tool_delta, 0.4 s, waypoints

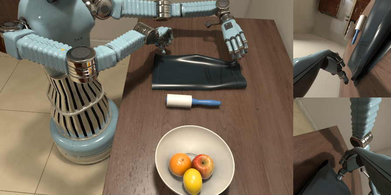R 81 751 921, 44 89 -13, 17 6 98, 46, tips 16 58 128, 24 121 127, 6 120 128, -11 121 123, -28 124 106. L 412 752 872, 48 82 -32, 15 28 95, 46, tips 16 -58 128, 25 -120 127, 6 -120 128, -12 -121 123, -28 -124 106. Camera 824, 0 77 63, 100 0 0

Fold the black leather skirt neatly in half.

R525507541500500500499t500500500i500500500m500500500r500500500l500500500 L522506533500500500499t500500500i500500500m500500500r500500500l500500500
